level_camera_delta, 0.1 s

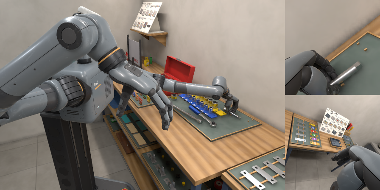R -4 254 429, 0 100 0, 97 0 -25, 96, tips 17 -13 122, 29 106 123, 6 107 125, -18 107 121. L 521 629 1082, 0 100 -1, -92 -1 -40, 10, tips 17 -35 123, 25 -62 124, 6 -61 124, -13 -40 61. Base. Camera 1453, -1 42 91, 100 2 0

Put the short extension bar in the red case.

R500500500 L500488498500500500490t503477490i499512496m500515493r500500497 B500500500
